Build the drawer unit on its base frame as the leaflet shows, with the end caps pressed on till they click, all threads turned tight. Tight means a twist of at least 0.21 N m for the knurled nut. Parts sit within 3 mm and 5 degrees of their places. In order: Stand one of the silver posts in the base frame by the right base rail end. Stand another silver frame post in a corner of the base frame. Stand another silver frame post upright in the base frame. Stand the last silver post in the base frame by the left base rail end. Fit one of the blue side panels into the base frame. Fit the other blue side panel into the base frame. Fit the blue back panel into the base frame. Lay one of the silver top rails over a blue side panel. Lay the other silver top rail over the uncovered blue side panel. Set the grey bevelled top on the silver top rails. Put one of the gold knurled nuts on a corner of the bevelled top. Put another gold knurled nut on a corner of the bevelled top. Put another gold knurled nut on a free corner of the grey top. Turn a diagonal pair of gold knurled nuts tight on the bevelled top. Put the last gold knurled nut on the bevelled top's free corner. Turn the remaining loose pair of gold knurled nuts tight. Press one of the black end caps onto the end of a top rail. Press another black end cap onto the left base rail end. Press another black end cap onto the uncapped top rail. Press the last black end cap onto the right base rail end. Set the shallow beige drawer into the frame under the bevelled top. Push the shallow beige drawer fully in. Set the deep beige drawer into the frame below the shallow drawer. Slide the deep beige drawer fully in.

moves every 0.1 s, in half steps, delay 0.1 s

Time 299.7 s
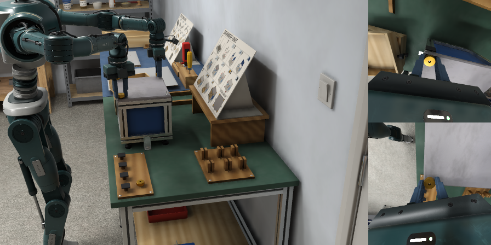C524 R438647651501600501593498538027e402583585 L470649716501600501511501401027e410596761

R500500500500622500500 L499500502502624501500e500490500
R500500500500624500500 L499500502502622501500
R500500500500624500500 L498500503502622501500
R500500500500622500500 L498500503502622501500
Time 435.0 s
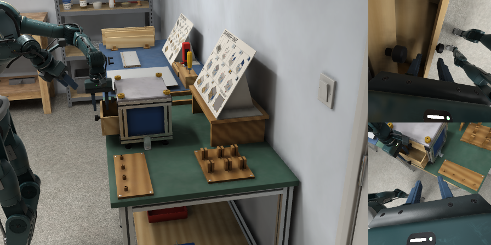C524 R402622612542576550577499436041e316579542 L410673681502600500402502482040e372608746

L477444483512558477500
L472464480517570473500
L474494481522576473500
L480518483526578474500e506478483
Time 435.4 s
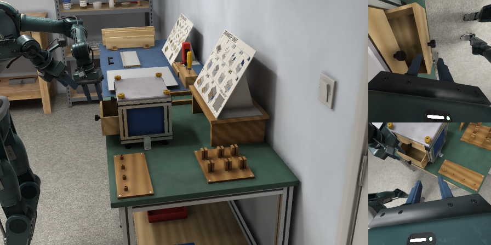C524 R401622612542576550577499436041e316579542 L405663677520598505405518526040e374600747

L485542486530576474500e506490471
L487556487535574475500e506496464
L489564488539574475500e505504454
L490562489541570476500e505500447
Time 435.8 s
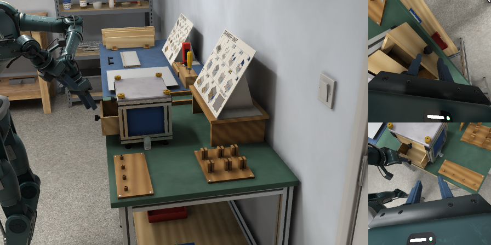C524 R402622612542576550577499436041e316579542 L402672674542590509438521576040e375598742

L492558490542564479500e503506443
L500546493538554481500e499520457
L524530499525534487500e496528483
L550514508510514495500e497516508
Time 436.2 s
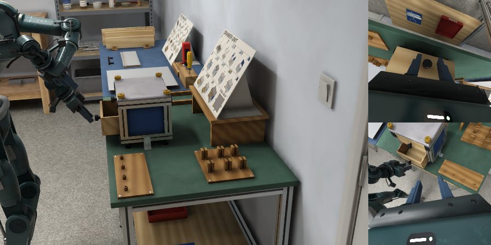C524 R401622612542576550577499436041e316579542 L401683672560579511479502598040e375599731

L556504512
L547500511
L542498508
L544498509
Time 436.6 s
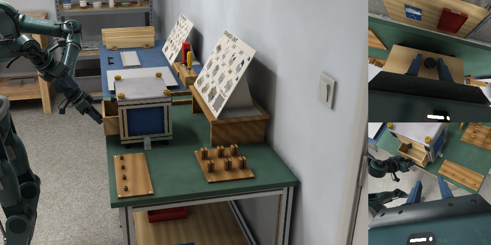C524 R401622612542576550577499436041e316579542 L411684674561579511481500598040e375601732

L541500509
L537500509
L523500505
hold
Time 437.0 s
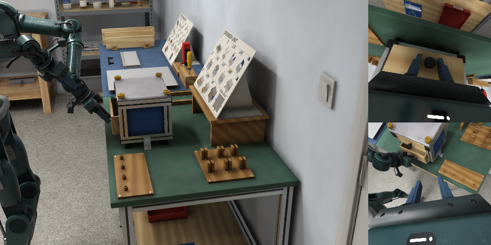C524 R401622612542576550577499436041e316579542 L419684676561579512481500598040e375601733

L500500500
L500500500
L500500500500500500477
hold
hold
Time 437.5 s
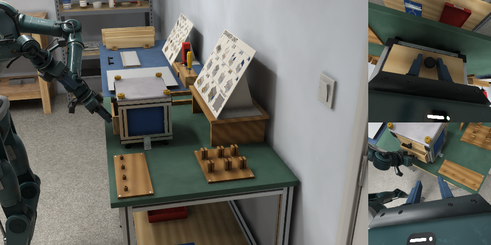C524 R401622612542576550577499436041e316579542 L420684676561579512481500598032e375601733

hold
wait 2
L502500501
L509500501
L517500503
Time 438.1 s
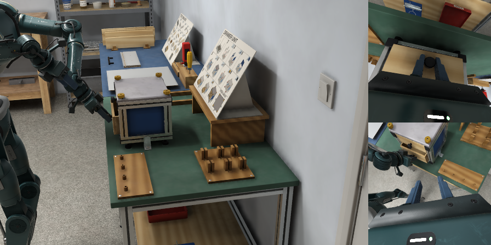C524 R401622612542576550577499436041e316579542 L420684676561579512481500598025e375601733

L523498505
L525498506
L523498505
L517498503
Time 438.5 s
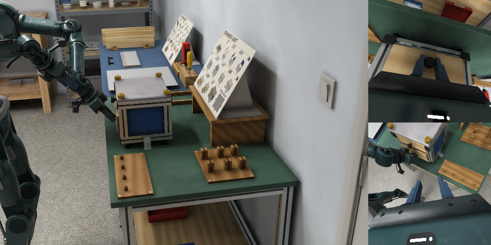C524 R402622612542576550577499436041e316579542 L424684677560579512481500598025e375601733

L511498502
hold
hold
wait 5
L498498499501500498515
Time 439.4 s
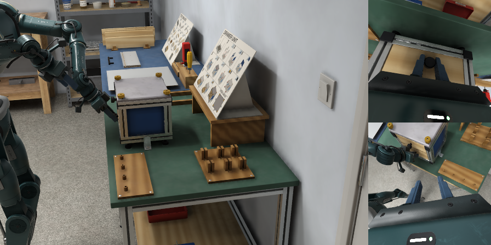C524 R402622612542576550577499436041e316579542 L426684677560579512481500598025e375601733

hold
hold
L500500500
L491498499
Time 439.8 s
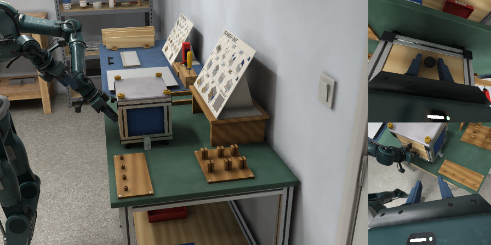C524 R401622612542576550577499436041e316579542 L426683677561578512481500598040e375601733

L474494496
L454486490
L438476487499500502500e503476502
L430462487e503472502
